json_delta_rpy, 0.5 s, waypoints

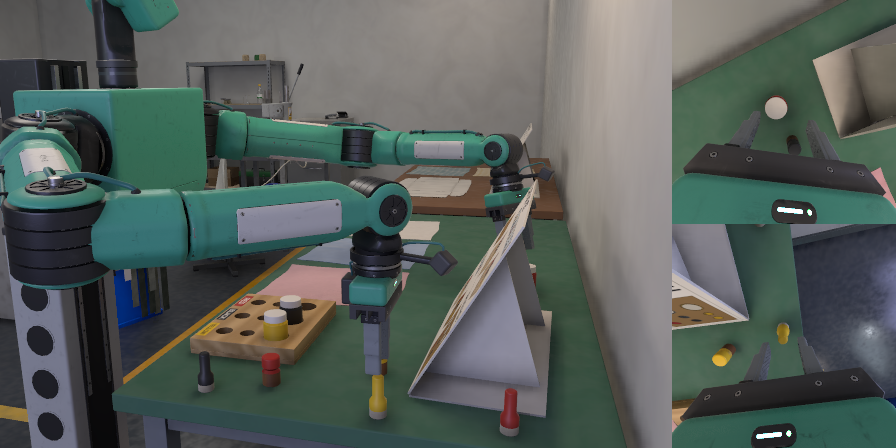R 629 -295 888, 1 0 -100, 0 -100 0, 40. L 803 287 903, 20 -15 -97, -59 -81 0, 68. Base. Camera 803 -1066 1250, -28 94 -22, 96 28 -2

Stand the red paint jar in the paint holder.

{"right": {"position": {"x": -0.1, "y": 0.0, "z": 0.0}}, "left": {"position": {"x": 29.4, "y": -7.5, "z": -4.9}, "rotation": {"roll": 0.1, "pitch": -0.3, "yaw": 0.2}}, "base": {"forward": 0.0, "left": -0.1, "turn_left": 0.0}}
